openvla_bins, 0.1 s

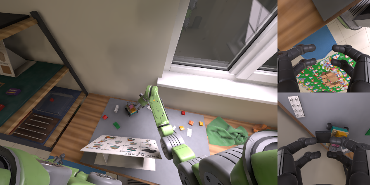R 15 96 869, -26 39 88, -69 57 -45, 25, tips 18 -21 131, 18 20 131, -18 14 129, -18 -15 129. L -462 461 623, 0 61 79, 69 57 -44, 34, tips 19 25 131, 18 -25 131, -18 -24 130, -18 24 130. Base. Camera 886, 0 -62 -79

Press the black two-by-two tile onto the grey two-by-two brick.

109 124 136 128 139 144 20 128 130 128 128 126 127 128 127 128 128 130 128 128 128 128 128 128 128 69 128 128 128 128 128 128 128 128 128 128 128 128 128 128 128
